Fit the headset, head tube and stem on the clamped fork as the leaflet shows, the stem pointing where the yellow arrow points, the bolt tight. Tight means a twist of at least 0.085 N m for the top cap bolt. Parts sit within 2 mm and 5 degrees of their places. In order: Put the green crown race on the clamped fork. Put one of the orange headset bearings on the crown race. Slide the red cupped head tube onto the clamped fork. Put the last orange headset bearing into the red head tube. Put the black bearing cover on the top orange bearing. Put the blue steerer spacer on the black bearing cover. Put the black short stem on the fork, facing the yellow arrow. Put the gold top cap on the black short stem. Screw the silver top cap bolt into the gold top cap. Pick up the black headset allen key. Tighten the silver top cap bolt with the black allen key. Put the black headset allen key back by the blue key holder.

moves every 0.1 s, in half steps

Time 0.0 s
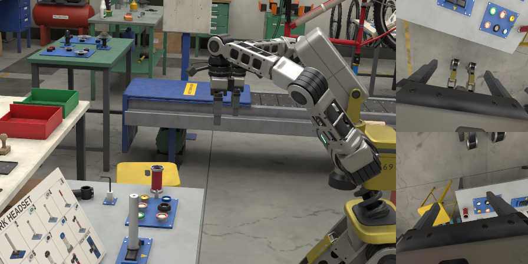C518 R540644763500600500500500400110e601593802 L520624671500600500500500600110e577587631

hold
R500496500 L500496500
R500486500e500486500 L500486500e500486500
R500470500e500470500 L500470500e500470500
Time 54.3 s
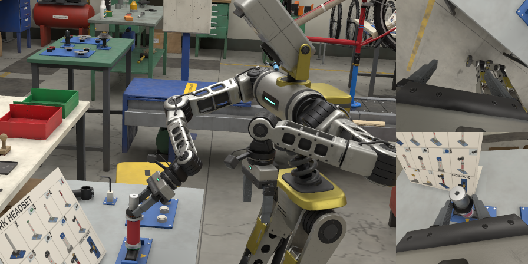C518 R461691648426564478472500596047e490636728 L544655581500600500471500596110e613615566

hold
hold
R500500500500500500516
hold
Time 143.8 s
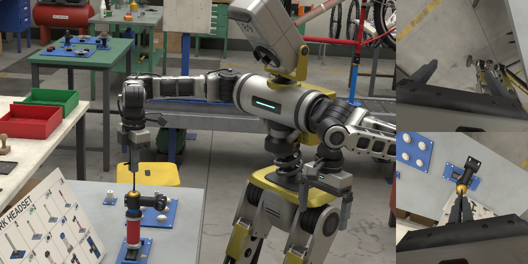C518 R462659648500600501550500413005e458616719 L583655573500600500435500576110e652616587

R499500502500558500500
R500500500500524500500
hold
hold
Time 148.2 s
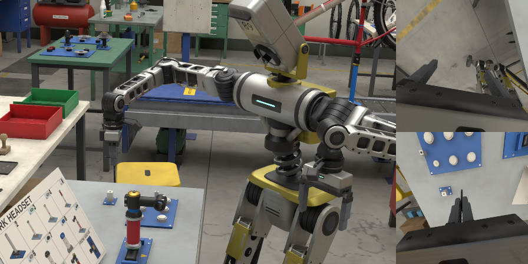C518 R437686725501600500501500400005e478614780 L583655573500600500435500576110e652615587

R470552598502510501500
R471550589502510501500
R477544573
R485540550499504502500
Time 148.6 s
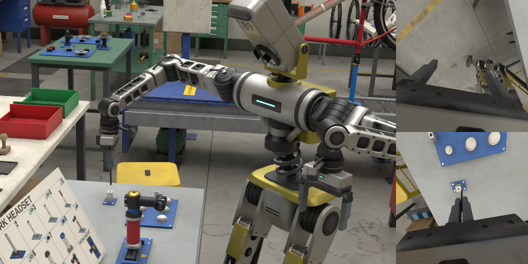C518 R431696742501600500496500400005e482612784 L583655574500600500435500576110e652615587

R492540528
R497532512
R499516502
hold
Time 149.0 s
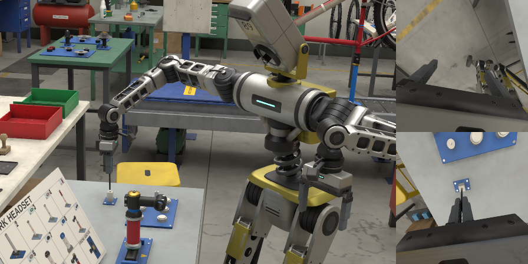C518 R431702745500600500495500400005e482613783 L583655573500600500435500576110e652615587

hold
R501504498
R501508498
R501510498
R500508500
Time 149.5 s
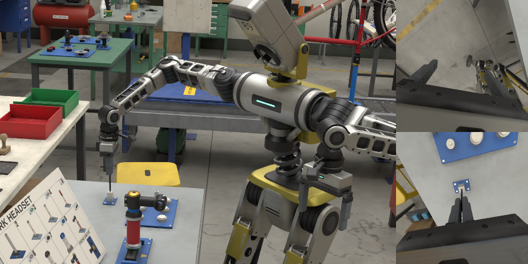C518 R431703745500600500495500400005e481614783 L583655573500600500435500576110e652615587

R500506500
R500506500
hold
hold
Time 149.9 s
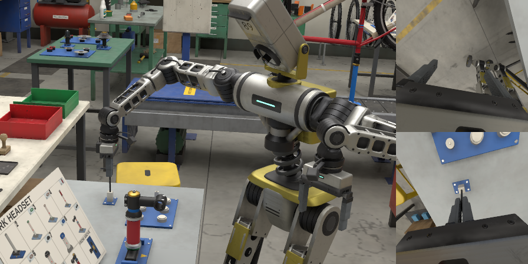C518 R431704744500600500495500400005e481614783 L583655573500600500435500576110e652615587

hold
R500516500
R500532500
R500538500
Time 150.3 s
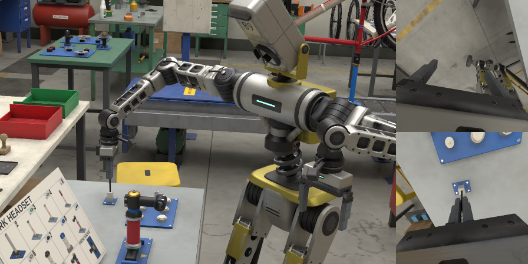C518 R431708745500600500495500400005e480615782 L583655573500600500435500576110e652615587

R500534500
R499520502
hold
hold
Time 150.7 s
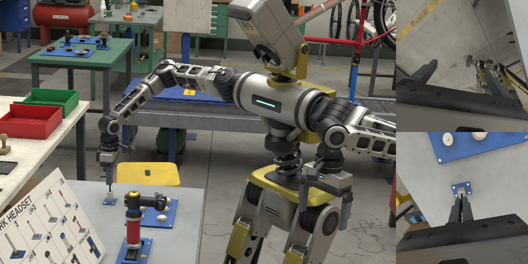C518 R431712745500600500495500400005e479617780 L583655573500600500435500576110e652615587

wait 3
R497500501
hold
hold
R497500501500500500522
hold
hold
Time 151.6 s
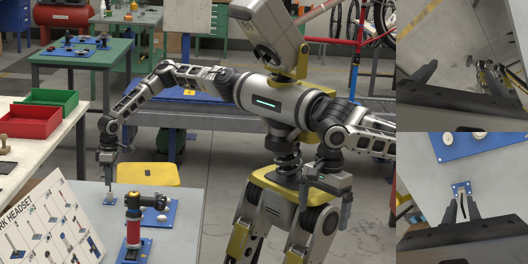C518 R430712745501600500495500400027e479617780 L583655573500600500435500576110e652615587

hold
hold
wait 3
R503500499
hold
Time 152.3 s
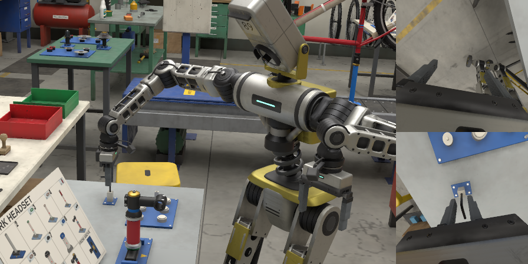C518 R431712745501600500495500400027e479617780 L583655573500600500435500576110e652615587

hold
hold
R500476500
R502450501500500500507
R510424499
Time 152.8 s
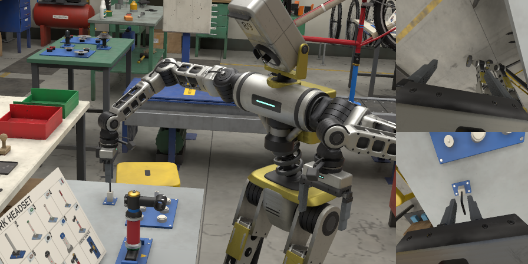C518 R431707745500600500495500400034e480615782 L583655573500600500435500576110e652615587

R524410499500500500522
R547414497
R564428496500500500510
R560448496
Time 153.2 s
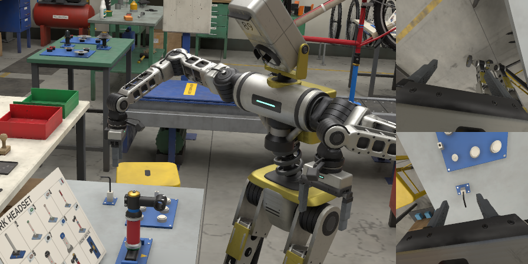C518 R440689744500600500495500400066e489606789 L583655573500600500435500576110e652615587

R544466498
R523484498
hold
R501500498
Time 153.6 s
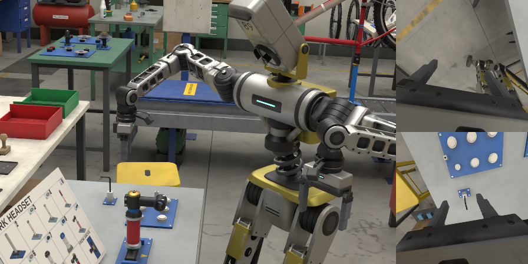C518 R446685744500600500495500400066e493603791 L583655573500600500435500576110e652615587

hold
hold
hold
hold
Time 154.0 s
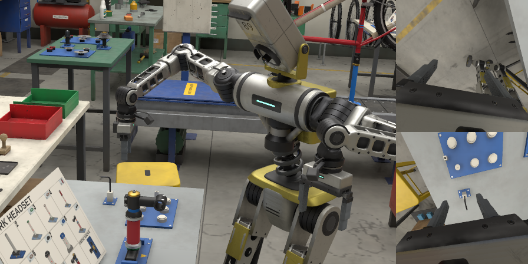C518 R446685744500600500495500400066e493603791 L583655573500600500435500576110e652615587

hold
hold
hold
hold
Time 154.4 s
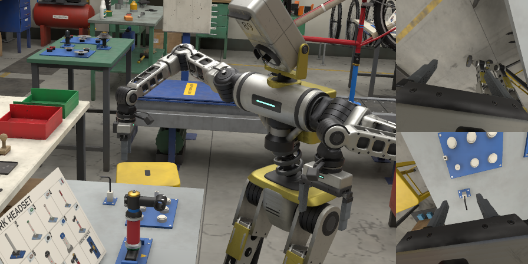C518 R446685744500600500495500400066e493603791 L583655573500600500435500576110e652615587

done
